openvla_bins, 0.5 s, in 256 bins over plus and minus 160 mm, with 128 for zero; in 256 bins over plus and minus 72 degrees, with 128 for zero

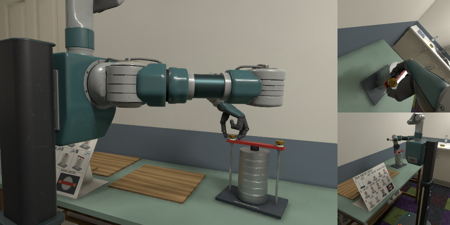R 250 89 914, -3 99 10, 98 5 -19, 34, tips 15 22 124, 24 71 126, 7 72 125, -10 40 66, -21 39 59. Base. Camera 416, 2 -100 -10

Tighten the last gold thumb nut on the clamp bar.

127 127 129 131 49 119 67 128 132 128 128 123 128 128 124 128 128 128 128 128 128 128 128 128 128
